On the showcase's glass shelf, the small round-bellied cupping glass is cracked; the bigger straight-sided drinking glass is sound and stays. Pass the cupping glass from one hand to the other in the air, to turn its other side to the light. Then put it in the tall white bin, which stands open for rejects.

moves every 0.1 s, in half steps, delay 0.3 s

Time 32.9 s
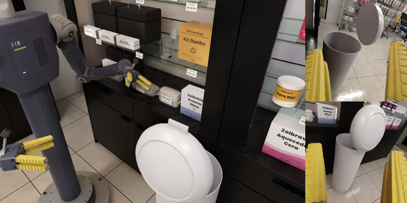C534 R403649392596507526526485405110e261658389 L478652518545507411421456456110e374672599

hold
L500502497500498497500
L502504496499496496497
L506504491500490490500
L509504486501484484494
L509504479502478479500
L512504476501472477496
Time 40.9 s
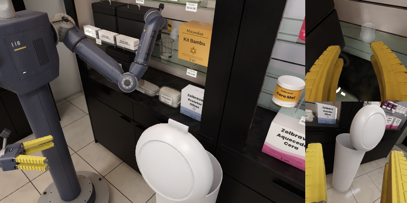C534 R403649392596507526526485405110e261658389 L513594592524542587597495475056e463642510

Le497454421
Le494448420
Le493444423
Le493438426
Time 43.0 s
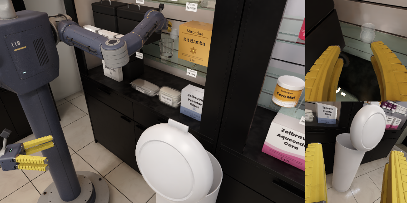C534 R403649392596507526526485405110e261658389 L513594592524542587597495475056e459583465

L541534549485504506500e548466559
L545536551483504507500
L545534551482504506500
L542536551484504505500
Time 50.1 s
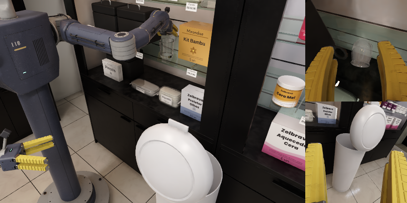C534 R403649392596507526526485405110e261658389 L521603599526554580596497471078e467579475

L509522526496502501500
L508520524
L506514518497500500500
L504510512
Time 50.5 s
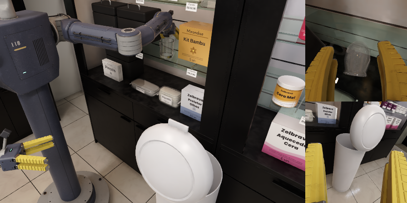C534 R403649392596507526526485405110e261658389 L526610605526560576595497470078e472578482

Le504492505
hold
hold
L500502500
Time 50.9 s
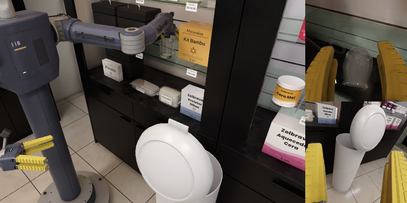C534 R403649392596507526526485405110e261658389 L527613609526562575595497470078e475578487

hold
hold
L500504500500500500494
L500510500500500500460
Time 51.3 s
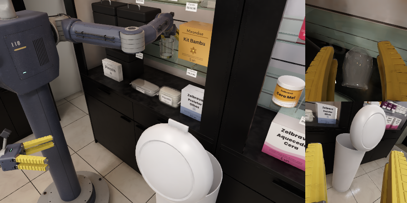C534 R403649392596507526526485405110e261658389 L527614609526562575595497470078e475577487

L500508500500500500460
L500504500500500500460
hold
L500500500500500500460
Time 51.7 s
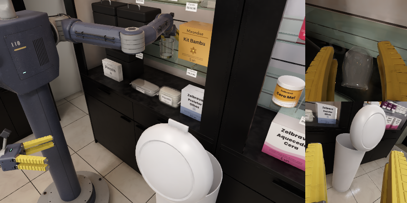C534 R403649392596507526526485405110e261658389 L527615609526562575595497470078e475578487

hold
hold
hold
hold
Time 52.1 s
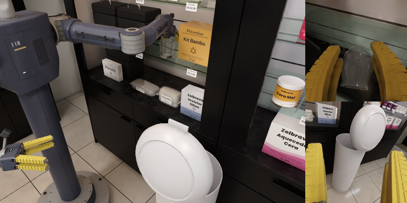C534 R403649392596507526526485405110e261658389 L527615609526562575595497470050e475578487

hold
L500496497500500500490
L499490496502500499500
L499480491504500499500
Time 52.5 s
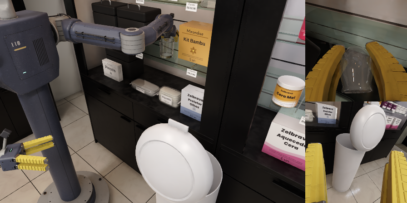C534 R403649392596507526526485405110e261658389 L527615609526561575595497470038e475578487

L497472485506498498500
L490466480508498497500
L484462475510496497500
L476458468512496496500
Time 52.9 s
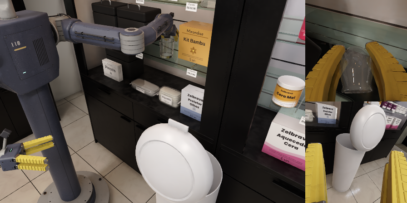C534 R403649392596507526526485405110e261658389 L527613608526560575595497469038e474578486

L468460464512494496500
L463460463512494496500
L463460463514494495500
L466464463512496496500e463512456
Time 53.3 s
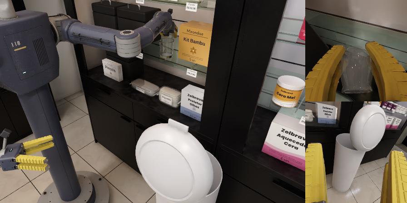C534 R403649392596507526526485405110e261658389 L524605603526555580596497471038e470579479

L469470468510496497500e468510464
L477478479509496499500e477510475
L486486488506496498500
L494494495
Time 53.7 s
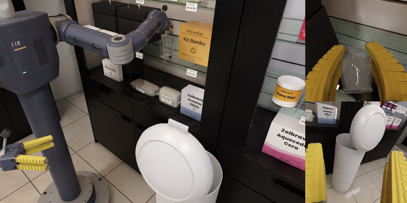C534 R403649392596507526526485405110e261658389 L516597595525547585596495474038e462582469

hold
hold
hold
Le502518503
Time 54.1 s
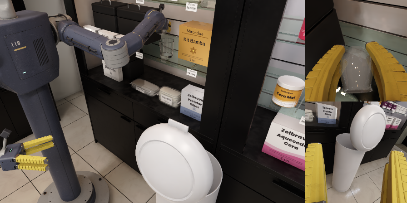C534 R403649392596507526526485405110e261658389 L513594592524543587597495476038e459584465

Le503552510
Le506578518
Le506588525
Le506586532
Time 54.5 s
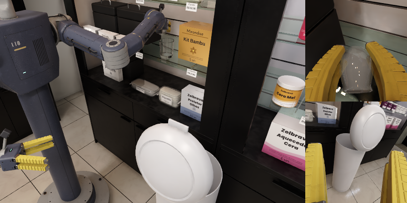C534 R403649392596507526526485405110e261658389 L513594592524543587597495476038e459588466

Le507584537
Le506582542
Le505580548
Le506576552
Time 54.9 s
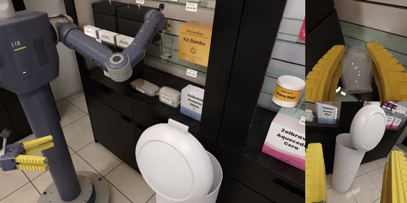C534 R403649392596507526526485405110e261658389 L513594592524543587597496476038e460601470

Le507570557
Le506566560
Le507562564
Le505558568
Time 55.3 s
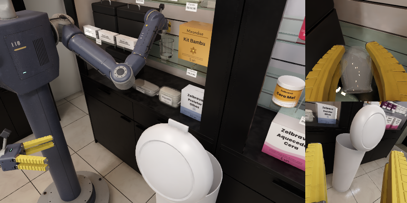C534 R403649392596507526526485405110e261658389 L513594592524543587597496476038e461618480

Le506552570
Le506546572
Le506542572
Le504536574
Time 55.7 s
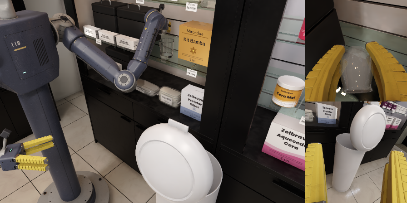C534 R403649392596507526526485405110e261658389 L513594592524542587597496476038e462631493

Le504532574
L501498502e504526574
Le504520566
L497498500499502498500
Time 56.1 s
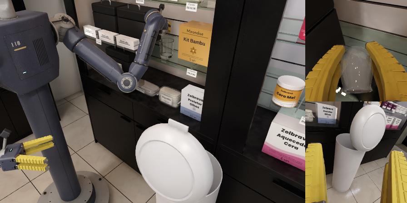C534 R403649392596507526526485405110e261658389 L513594592524542588597496476038e463641508

L494498495502502499500
L489498488503504498500
L484498485506504498500
L477498479508504497500
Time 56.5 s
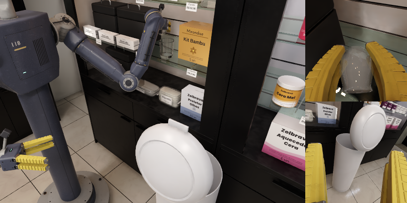C534 R403649392596507526526485405110e261658389 L513594591525542587597495475038e464645520

L473496473510504497500
L470496470510506497500
L468496466512508496500
L463496463514510495500
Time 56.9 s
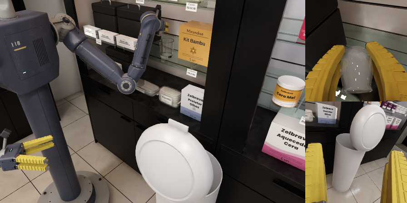C534 R403649392596507526526485405110e261658389 L509593588528538588596495472038e461649519

L459496458516510495500
L455494451516510495500e455542510
L452496444516510495500
L448498436515512494500
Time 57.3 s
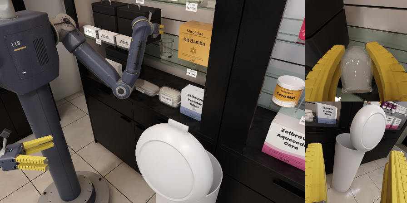C534 R403649392596507526526485405110e261658389 L502593580535528589594495465038e454656519

L450502425514512495500
L452506417509512496500
L456510409505514496500
L468514405502516496500
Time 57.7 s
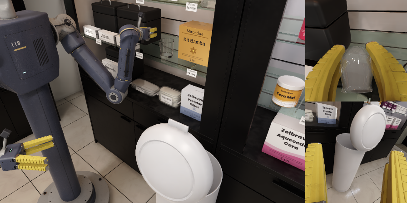C534 R403649392596507526526485405110e261658389 L491592568544516588590496456038e444664519

L485518405500518497500
L506522409496522498500
L524524411493528500500e464506467
L544528414490534500500e476504480
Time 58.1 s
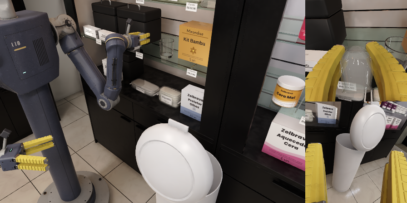C534 R403649392596507526526485405110e261658389 L483594549554512583584495446038e432670512

L559532418488536501500
L566534417488538501500
L566534417488538501500
L566534417488538501500
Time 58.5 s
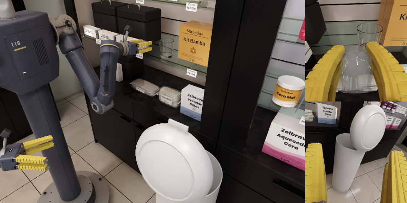C534 R403649392596507526526485405110e261658389 L489600531570515570572491431038e424672505

L563532417488540501500
L556530417488540501500
L545526420490540503500
L534522421491540504500
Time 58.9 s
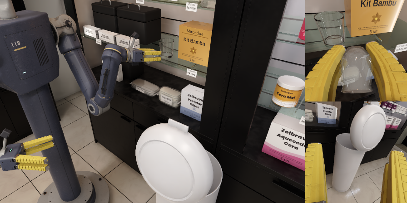C534 R403649392596507526526485405110e261658389 L503607514585521549552486416038e420672502

L521518423491540504500
R503496500499498498500 L506512426492540503500
R507494502498494497500 L494508428492540503500
R514488505494490495500 L489504427494540505500
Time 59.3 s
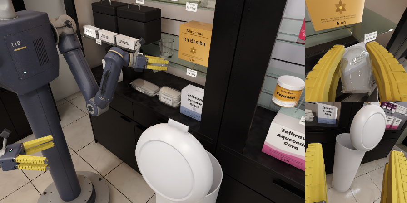C534 R403649392596507526526485405110e261658389 L511612497594525523528480406038e419673501

R522482506490484493495 L487504428494540505500
R531474509486478488500 L487504428495540504500
R537468513484474485492 L487504428495540504500
R538464515481472484500 L484504427494540505500
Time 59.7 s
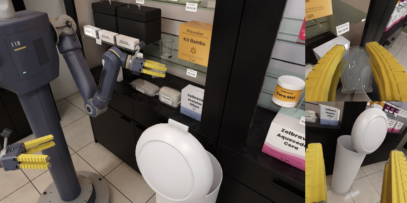C534 R405647393595505530531481407110e263658387 L509613482596528495502476403038e416673501

R539462513481470484496 L484504427494540505500
R541464515481468484500 L485504429495540504500
R542464514481468484497e589508460 L488504429495540504500
R542464514481470484500 L485504429494540505500
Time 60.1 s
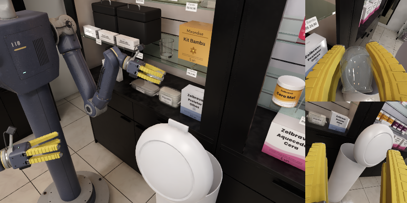C534 R412641396588501547545466417100e275660379 L506614467590530468477472407038e416673500

R542464514483470483496 L484504430495540506500e518494504
R541464515481470484500 L480502438495540506500e520494507
R539464513481470484496 L474502444496542505500e522496513
R539464513481470484500 L465500456495542504500e523498521
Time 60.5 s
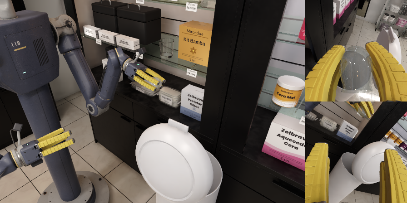C534 R421633399576499566556450434094e293661370 L503615452577531445454468417038e419673502

R541464512481468484497 L458498466496540505500e523498525
R541464512481468484500 L452498478498540504500e526500533
R541464515481470484496 L445496486498540504500e530500538
R541464515481470484500 L442496488498542504500e531498542
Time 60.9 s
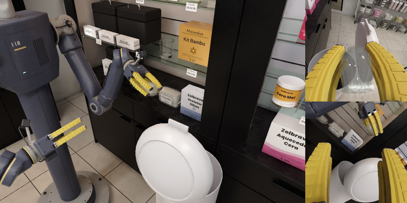C534 R429626401559500580562436455087e312659362 L496616441558531424434464434038e422672504

R539464513481470484496 L440496489498542504500e533496542
R541464512481470484500 L443496490498542504500e535494544
R539464513481470484497 L442496492501540504500e535492541
R541466515481472484500 L441496491501540504500e533490535
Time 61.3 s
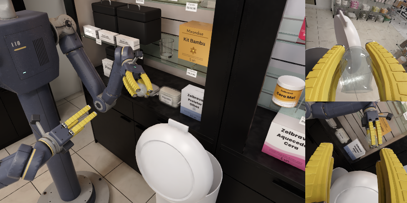C534 R438618404540506591561424478081e333652356 L485615438534531411419462455038e427672510

R539470519482474486497 L441496491498540504500e531490532
R532478526486478488500 L441496491498542504500e528490529
R526486536489484491500 L442496492498540504500e529488523
R519498543494490495500 L442494492498540504500e527486517
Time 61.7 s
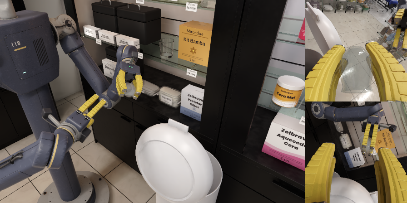C534 R446611407522515596554416501076e354642353 L472615436508531405411459479038e433671517

R514502549496494498500 L445494493498538504500e524486512
R509508546499498498500 L455496493500532503500e520488507
R505506538 L465496496500524503500e517490503
R503506528 L475498496500518503500
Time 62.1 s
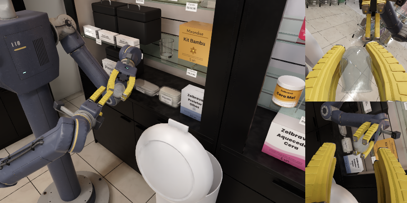C534 R452609416511521597548413513075e368637356 L459614434478530407410456508038e439668522

R501504519500500500500 L484500499500512503500
L493500500500506500500
hold
hold
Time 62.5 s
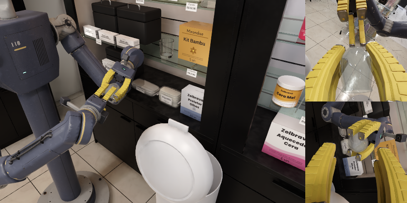C534 R452610422511521597548413513075e370639359 L453614433465529411413455520038e441667523

hold
R500502507
R501504519503502500500
R503506535507504500500
R505508548509506499497
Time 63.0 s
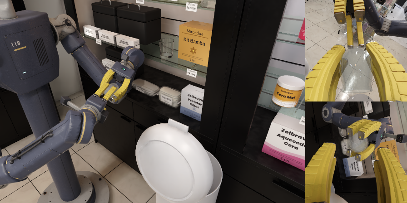C534 R452610423511521597548413514075e370639359 L453613433464529411413455521038e442667523

R506510552508504497500
R506508552508504497500e505538541
R506506545506504498497e507532537
R506506542e510522530
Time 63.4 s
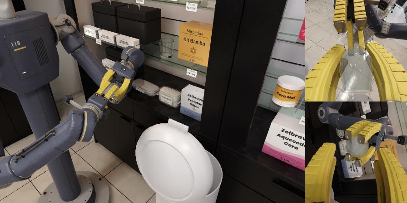C534 R453612429514518597548413509075e370644363 L453614433464529411413455521038e442667523

R505506538e511512522
R505506534e511510519
R503504525e508508514
R503502515e505504511
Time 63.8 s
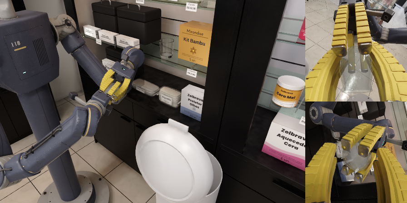C534 R454613439516514598547412505073e372650370 L453613433464529411413455521038e442667523

hold
R500500503
hold
hold
